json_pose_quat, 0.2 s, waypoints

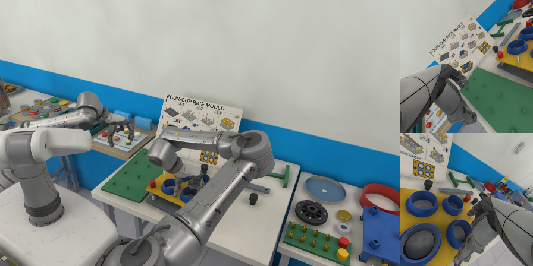R 556 -43 117, 1 0 -100, 77 -64 0, 71, tips 9 -8 134, 18 109 136, 6 49 93, -11 43 71. L 594 331 187, 0 0 -100, -96 26 0, 71, tips 12 -7 134, 26 -94 136, 7 -94 135, -10 -44 71. Base. Camera -171 -495 893, 74 42 -52, 51 -86 3
{"right": {"position": [0.556, -0.043, 0.117], "rotation": [0.001, 0.906, 0.424, 0.002], "gripper": 0.071, "thumb": [0.009, -0.008, 0.134], "index": [0.018, 0.109, 0.136], "middle": [0.006, 0.049, 0.093], "ring": [-0.011, 0.043, 0.071]}, "left": {"position": [0.594, 0.331, 0.187], "rotation": [0.001, 0.607, -0.795, 0.002], "gripper": 0.071, "thumb": [0.012, -0.007, 0.134], "index": [0.026, -0.094, 0.136], "middle": [0.007, -0.094, 0.135], "ring": [-0.010, -0.044, 0.071]}, "base": [0.000, 0.000, 0.000]}

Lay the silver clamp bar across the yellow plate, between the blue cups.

{"right": {"position": [0.556, -0.042, 0.117], "gripper": 0.073, "thumb": [0.009, -0.010, 0.133], "index": [0.017, 0.112, 0.134], "middle": [0.006, 0.048, 0.082], "ring": [-0.011, 0.043, 0.070]}, "left": {"position": [0.594, 0.332, 0.187], "thumb": [0.011, -0.008, 0.134], "index": [0.025, -0.094, 0.136], "middle": [0.007, -0.095, 0.135]}}
